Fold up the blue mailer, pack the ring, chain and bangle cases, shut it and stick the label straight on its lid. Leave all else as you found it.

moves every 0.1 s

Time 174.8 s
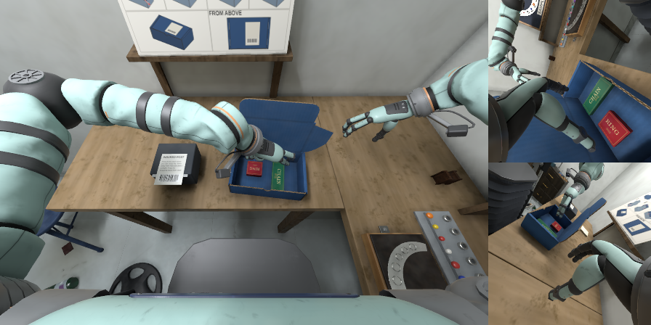C560 R582595325492600501402492518069t513498605i518580605m503581605e631555254 L514601310504594535401500513080t513518599i518406602m504403601e420549305 E500552

L439492514t500504498
L439493515i500497497
L440493515
L440494515
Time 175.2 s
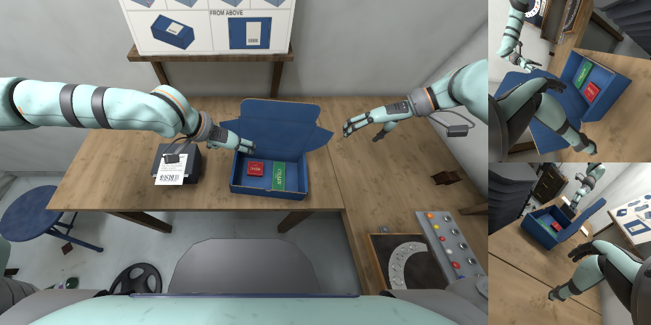C560 R582595325492600501402492518069t513498605i518580605m503581605e632555254 L488598317504594534401500513080t513520598i518401598m504400600e396542292 E500552

L439494516
L439494516
L441496519
L451503530
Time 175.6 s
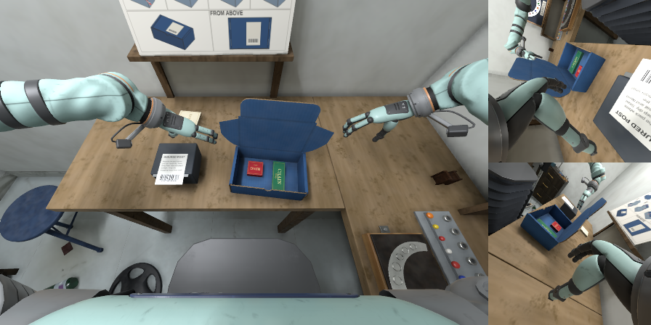C560 R582595325492600501402492518069t513498605i518580605m503581605e632555254 L463596325504594534401500513080t513520598i518401598m504400600e381537276 E500552

L462510543
L472516551
L477519554e515520521
L480520554e521521525
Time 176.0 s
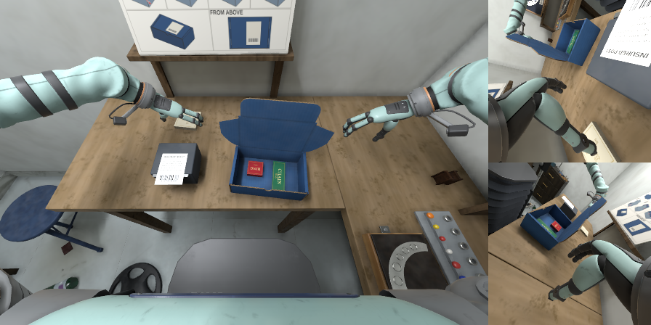C560 R582594325492600501402492518069t513498605i518580605m503581605e632555254 L451604348505594533401500513080t513520598i518401598m504400600e383544280 E500552

L481519552e525523526
L485515542e524520522
L489511529e520515517
L494505515e512508510
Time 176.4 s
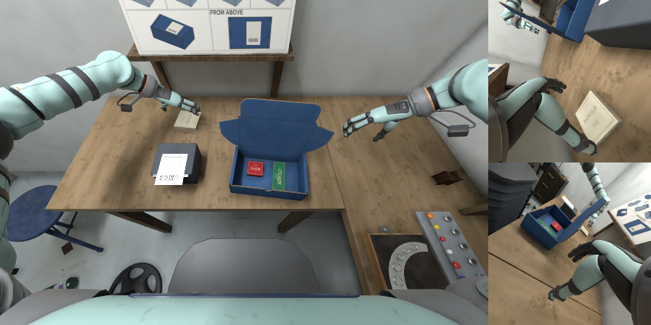C560 R582594325492600501402492518069t513498605i518580605m503581605e632554253 L445610364505594533401500513080t513520598i518401598m504400600e392553289 E500552

L498501504e505503504
hold
hold
L499503500t500498501i500503502m500503502
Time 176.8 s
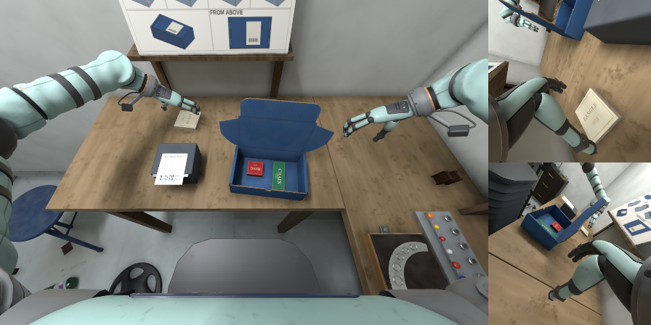C560 R582594325492600501402492518069t513498605i518580605m503581605e632554254 L445610365504594534401500513080t513520598i518401598m504401600e393553289 E500552

L500507501t500496502i500502501m500502501
L500511503t500488504i500507503m500504501
L500514504t500498501i500501501m500501500
L500515503t500493502i500506502m500504501
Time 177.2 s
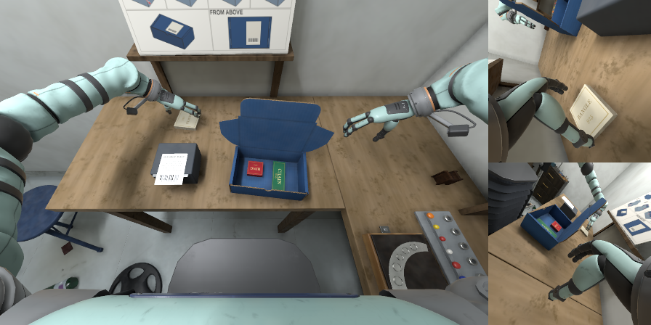C560 R582594325492600501402492518069t513498605i518580605m503581605e632554254 L445616367504594534401500513080t513513601i518405601m504404601e395556291 E500552

L500516503t500486503i499510503m500506501
L500516504t500503499i499500500m500499500
L501515504t500508497i500494498m500497500
L501511503
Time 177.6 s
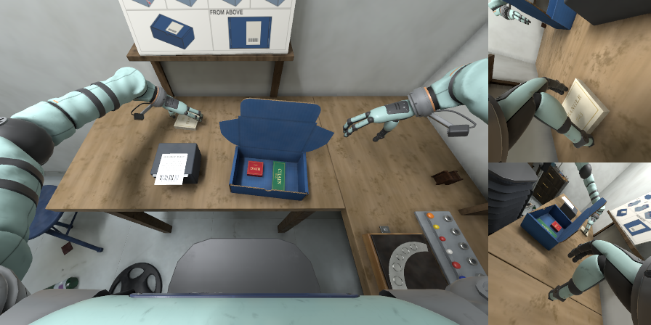C560 R582594325492600501402492518069t513498605i518580605m503581605e632554254 L445624369504594534401500513080t513514601i517406601m504404601e399562292 E500552

L500507502
L500503501
Lt500501500
hold
Lt500498502i500502502m500503502
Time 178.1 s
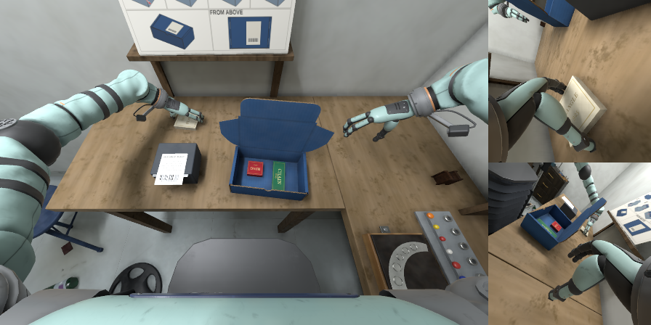C560 R582594325492600501402492518069t513498605i518580605m503581605e632554254 L445625369504594534401500513080t513517600i518404600m504404601e401563293 E500552

Lt500492504i500508504m500508504
Lt500489505i500513505m500512504
Lt500488503i500514503m500512502
Lt500489501i500498499m500511500
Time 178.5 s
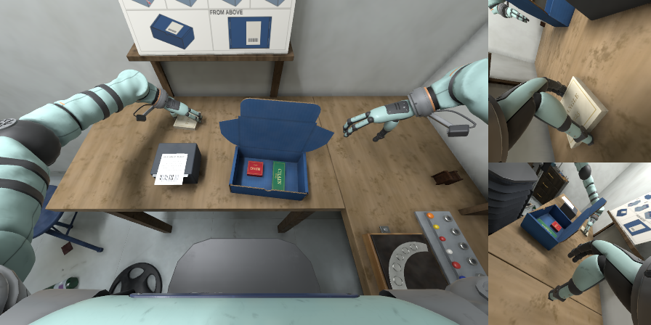C560 R582594325492600501402492518069t513498605i518580605m503581605e632554254 L445625370504594534401499513080t512510603i518414604m504415605e401563293 E500552

Lt500496501i500506502m500501500
Lt500486503i500513503m500503501
Lt500476504i500523503m500508501
Lt500472503m500509501
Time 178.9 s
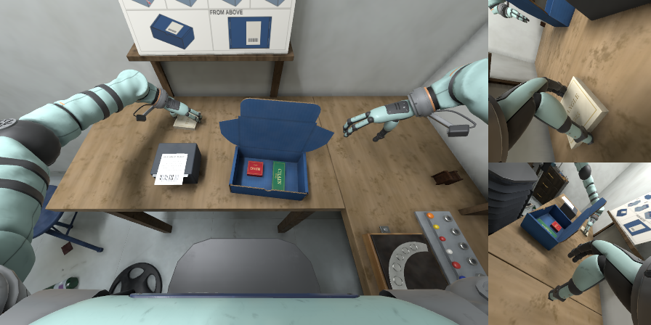C560 R582594325492600501402492518069t513498605i518580605m503581605e632554254 L445625370504594534401500513080t512509603i518416605m504415606e401563293 E500552

Lt501467503i499523501m500512500
hold
Lt501468503
Lt502467503
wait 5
L499487493
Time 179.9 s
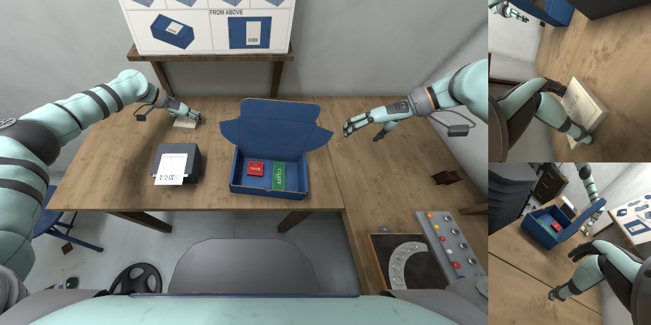C560 R582594325492600501402492518069t513498605i518580605m503581605e632554254 L445625369504594534401499513080t512510603i517416605m504416606e401563293 E500552

L499474485e482481492
L503464471e472472484
L509460456500500499500e468469478
L512460449e470468474
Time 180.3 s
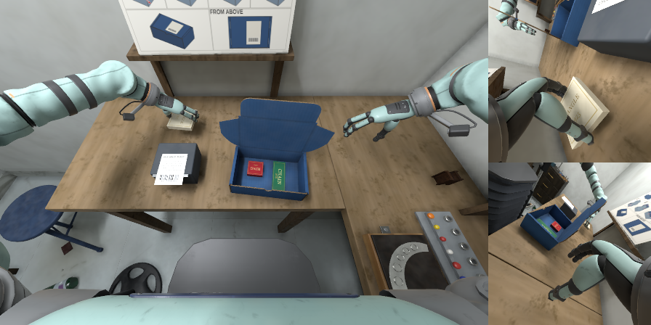C560 R582594324492600501402492518069t513498605i518580605m503581605e632554253 L448610355503594535401499512080t513510603i517416605m503416605e389552285 E500552

L513462447
L515466447
L519469447
L526477446
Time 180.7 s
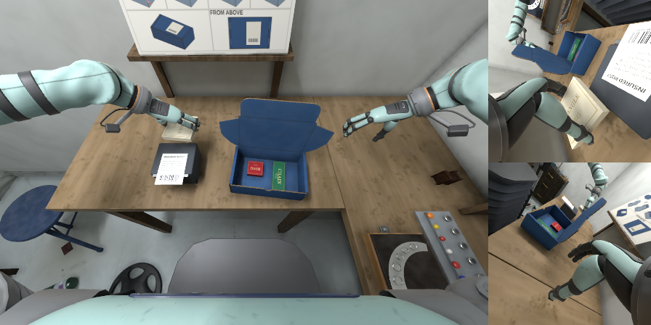C560 R582594325492600501402492518069t513498605i518580605m503581605e632555254 L455596332504593535401499512080t513510603i517416605m503416605e380539275 E500552

L533485446
L537489447e503487502
L540492451
L549499465
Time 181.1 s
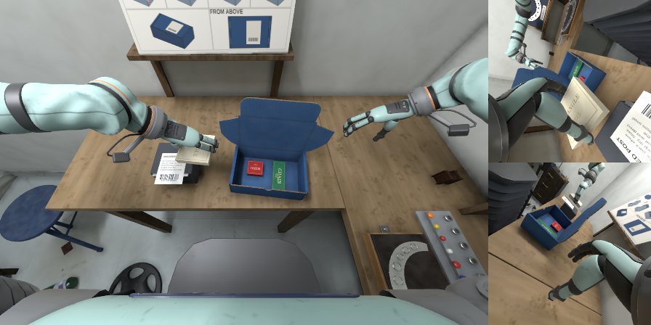C560 R582594325492600501402492518069t513498605i518580605m503581605e632554254 L472592311504594535401499512080t513510603i517417605m503416605e380533275 E500552

L557506480
L561511490
L562513496
L561513497
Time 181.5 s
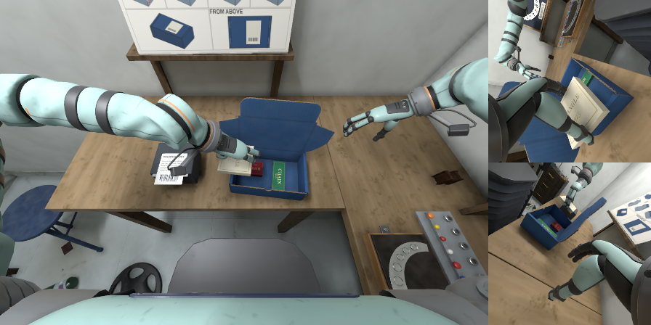C560 R582594325492600501402492518069t513498605i518580605m503581605e632554254 L499598308503594534401499512080t513510603i517417605m503416605e400540295 E500552

L559513496
L548510496
L534506497t500467503
L517502498
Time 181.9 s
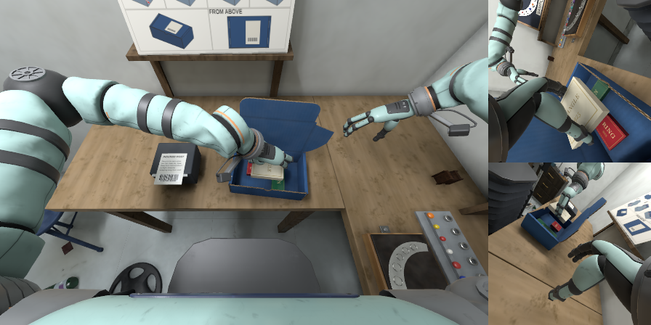C560 R582594324492600501402492518069t513498605i518580605m503581605e631554254 L518602307504594534401499512080t513510603i517416605m503416605e421548305 E500552

L504500499
hold
hold
L500502503
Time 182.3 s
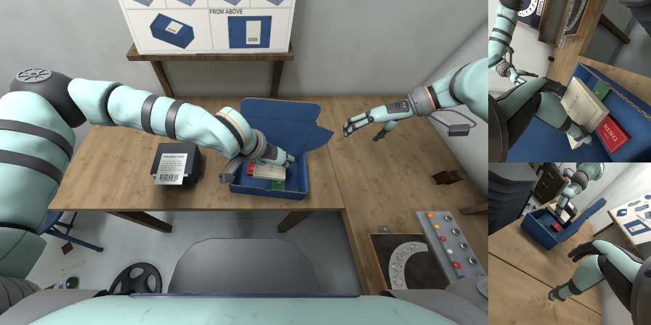C560 R582594325492600501402492518069t513498605i518580605m503581605e632554254 L519603307504594534401500512080t512510603i517417605m503416605e422549305 E500552

L501507507
L500513508
L500517508500499500500
L499521505
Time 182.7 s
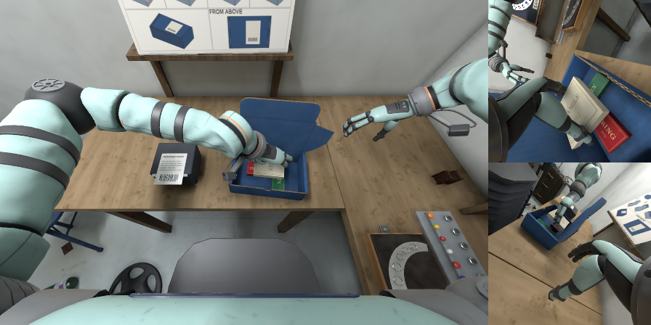C560 R582594325492600501402492518069t513498605i518580605m503581605e632554254 L519610311504594534401500512080t512510603i517417605m503416605e423553305 E500552

L499522501
L499517500
L499512500
L499509499
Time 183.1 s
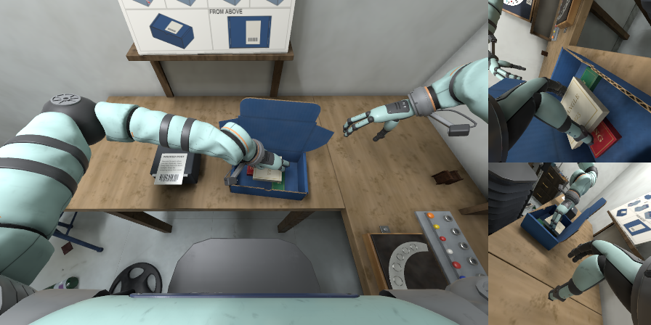C560 R582594325492600501402492518069t513498605i518580605m503581605e632554254 L519618312504594534401500512080t512510603i517417605m503416605e423559304 E500552

L499506499
L499505499
L499505499t500475503i500516501m500508500
Lt500492502i500505501m500503500
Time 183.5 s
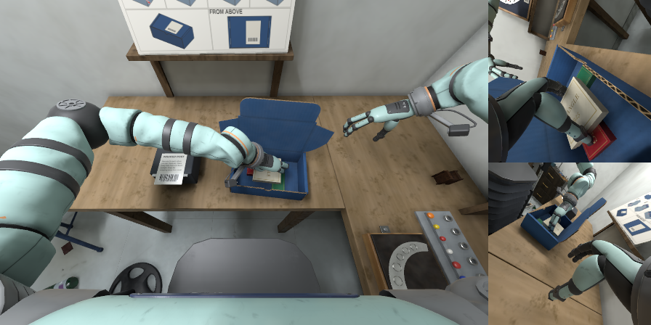C560 R582594325492600501402492518069t513498605i518580605m503581605e632554254 L519620312504594534401500511080t511510603i518416605m503416605e423562304 E500552

Lt501500500i500499500m500499500
Lt501501500i500499500m500499500
Lt501501499i500499500m500498500
L499499499t501501499i500498500m500498500
Lt501502499i500497500m500496500
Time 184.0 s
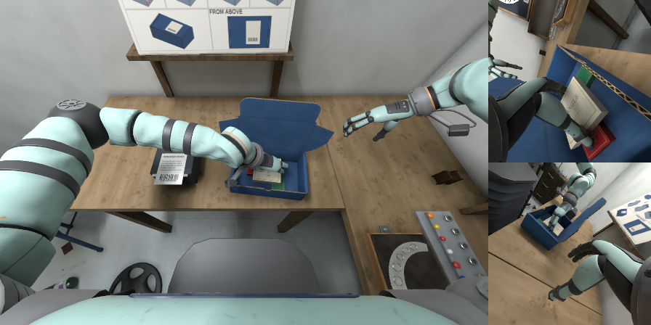C560 R582594325492600501402492518069t513498605i518580605m503581605e632554254 L519621312504594534401500511080t512514601i518412604m503413605e423562303 E500552

Li500497500m500497500
Lt501501500
Lt500501500
Li500501500
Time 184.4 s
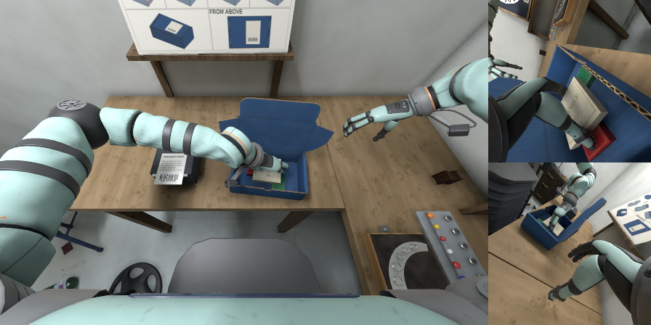C560 R582594325492600501402492518069t513498605i518580605m503581605e632554254 L519621312504594534401500512080t513515601i518411604m503411605e423562303 E500552

hold
L499499499t500499500
hold
Lt500498501i500498499
Li500497499
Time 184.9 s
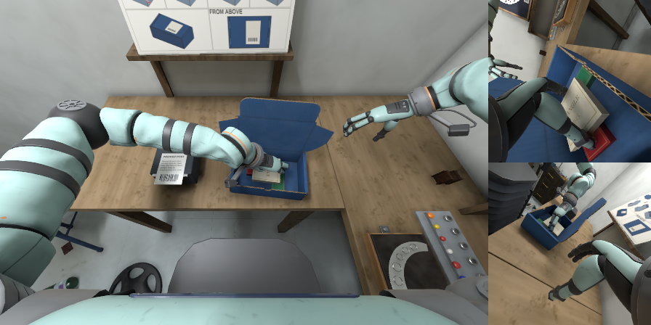C560 R582594325492600501402492518069t513498605i518580605m503581605e632554254 L519621312504594534401500512080t512515601i517413605m503411605e423562303 E500552

hold
Li500497499
Lt500498501
Li500501500
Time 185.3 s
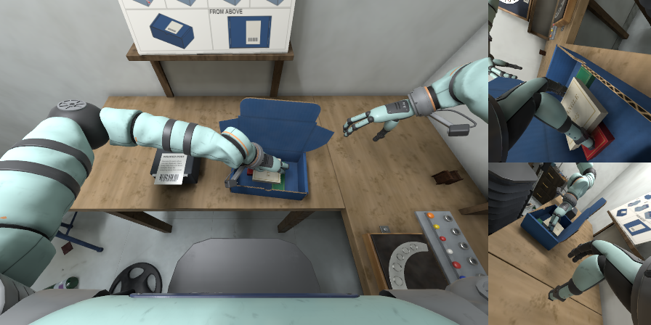C560 R582594325492600501402492518069t513498605i518580605m503581605e632554254 L519621312504594534401500511080t512514602i517410604m503411605e423562303 E500552

Li500501500
R499493498e499500501 L500494499e501495499
R499486498e498495500 L499487499501500500500e501488496
R499480498501500500500e497489500 L499480498i500499500e500481493
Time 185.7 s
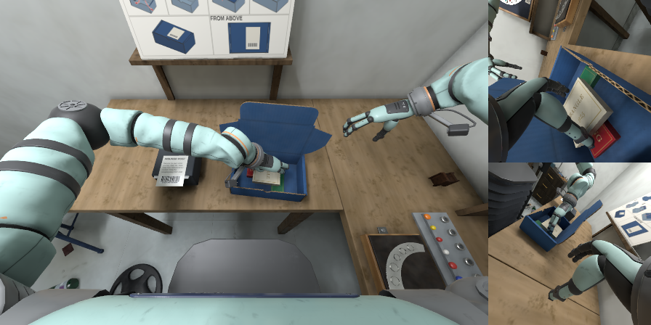C560 R582594326492600502402492518069t513498605i518580605m503581605e631557255 L519621313504594535401500511080t512513602i517411604m503411605e423563304 E500552

R499475498e496485501 L499475498i500499500e501476493
R499471498e496483502 L499471498t500499501e501472494
R499473499e496482502 L499473499e501473494
R499476500e496482502 L499477500t500498501e501475494
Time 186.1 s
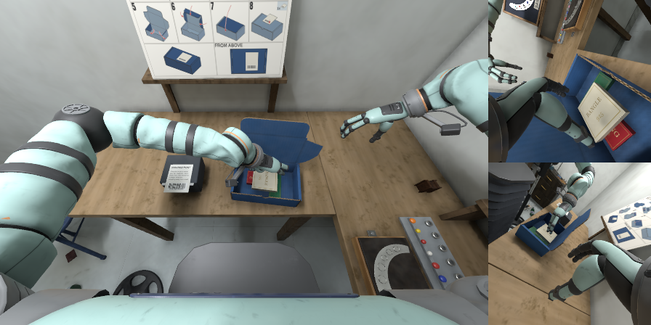C557 R582594331492600502402491518069t513498605i518580605m503581605e630560260 L519620319504594535401500511080t512512603i517410604m503411605e423563307 E500552

R499478499e496483501 L499479500e501477494
R499478499e497482501 L499478499e501477495
R499480499e497483501 L499479499e501478495
R499480499e496484501 L499480499e501479495
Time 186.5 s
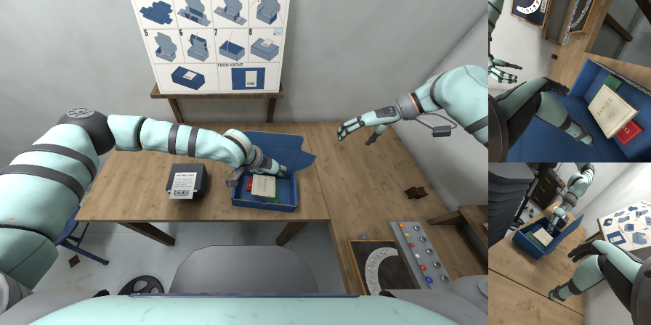C555 R582595335492600502402491518069t513498605i518580605m503581605e629562264 L519621323504594535401499512080t512511603i517410604m503411605e424563308 E500552

R499478499e496482502 L499479498e501478495
R499479499e497482502 L499479499e501478496
R499483499e497484502 L499483499e502481496
R499489499499500500500e496489502 L499489499e502487496
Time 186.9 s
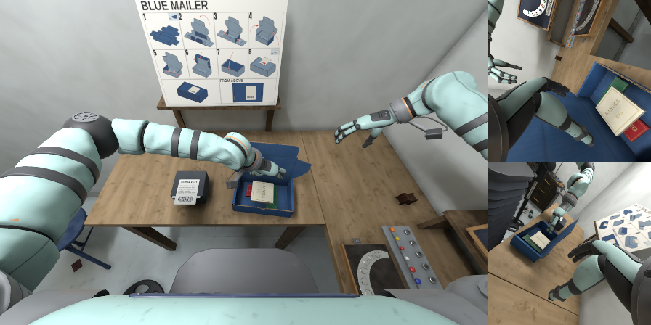C554 R582597338492600502402491518069t513498605i518580605m503581605e628564267 L519624326504594535401500512080t512511603i517410604m503411605e424563310 E500552

L499495499e500496497
hold
hold
hold
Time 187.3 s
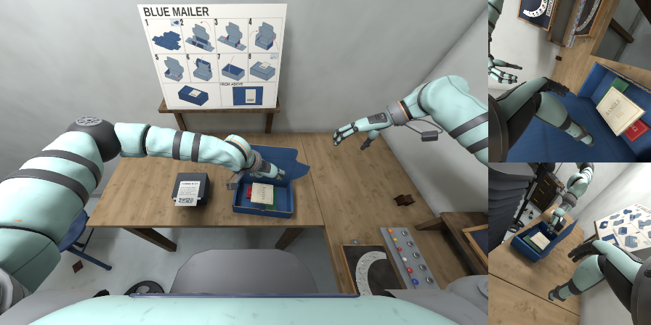C554 R582599339491600501402491518069t513498605i518580605m503581605e627564267 L519625326504594535401500512080t512511603i517410604m503411605e424564309 E500552

hold
B499500499
B489499492
B474499482
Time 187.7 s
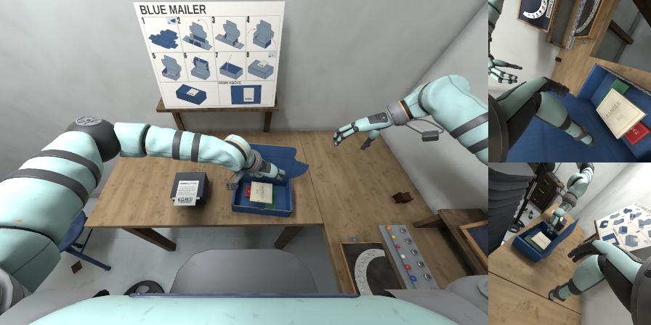C554 R582599337492600500402492518069t513498605i518580605m503581605e627564266 L519626325504594534401500512080t512511603i517410604m503411605e424564307 E500552

L500496493500500500500 B463499474
B459499471
B464499475
B478499485
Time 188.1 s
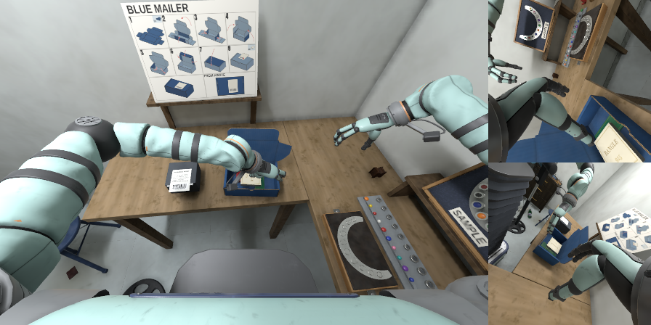C553 R582598340491600502402491518069t513498605i518580605m503581605e627564273 L519624327503593535401499512080t512511603i517410604m503411605e423564314 E500552

hold
hold
hold
hold
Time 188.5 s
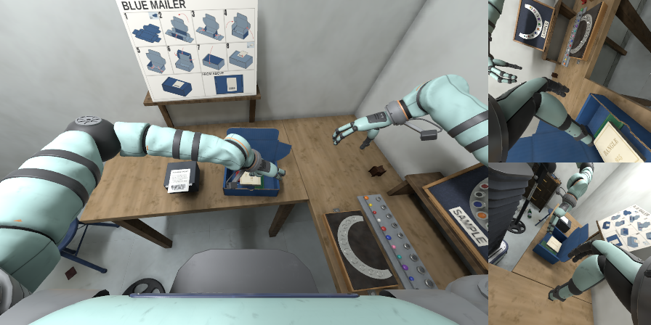C554 R582599338492600500402492518069t513498605i518580605m503581605e627564265 L519626325504594533401500511080t512511603i517410604m503411605e425563306 E500552

L501495492
R500494489
hold
hold
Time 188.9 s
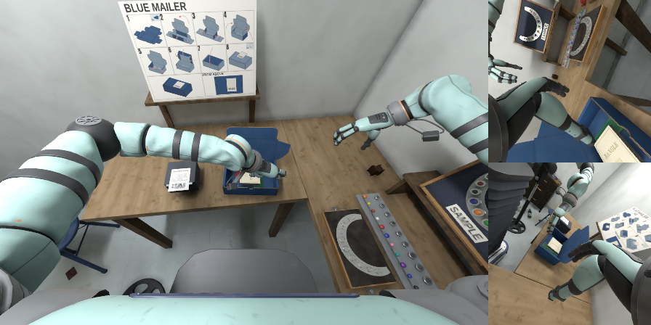C554 R582598339491600502402491518069t513498605i518580605m503581605e627564269 L519625327504594535401500512080t512511603i517410604m503411605e424564311 E500552

hold
hold
R492507504502494501500t500504499i500493500m500494500 L489500504499503500500t500493502i500506502m500505500
R484516509503487502500t500509499i500488500m500489500 L477500509498506499500t500488501i500511501m500511500
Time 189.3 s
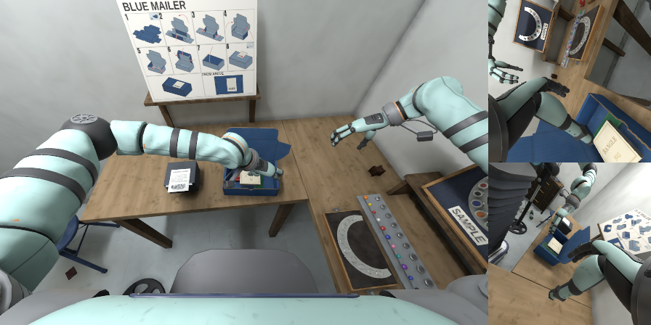C554 R580601340490599502401490511064t513501605i518577605m503578605e626566268 L516625328505594533401500515080t512508604i517413605m503413605e423562309 E500552

R475527517505481503500t500511500i500494500m500489500 L463501517496508498500t500487501i500511501m500512500
R468535524506476504500t500505500i500494500m500495500 L453502525495510498500t500489500i501511500m500512500e471491492
R465539527507474504500t500501500i500499500 L450503529495511498500t500491500i501511500m500512500
R464539527507473503500t500508500i500493500m500498500 L450503529495511497500t500498500i500503500m500502500
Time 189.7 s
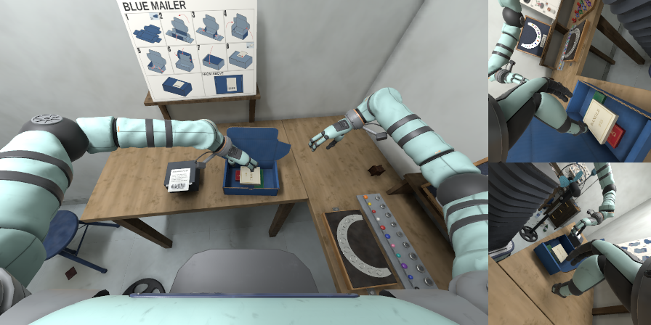C554 R566617351482598505405484474050t513508604i518570605m503570605e611577285 L497627339512596525404504529052t512494605i518428606m503429605e411560305 E500552

R463536526507475503500t500502500i500498500 L451502527495512497500t501484498i499510499m500505499
R462532522507478503500t500507500i500495500m500497500 L451503526495512498500t500497500i500502500m500503500
R464519512505488502500t500499500i500501500m500499500 L452503526495512498500t500499500m500502500
R470506503 L453501528495511498500t500504500i500499500m500502500
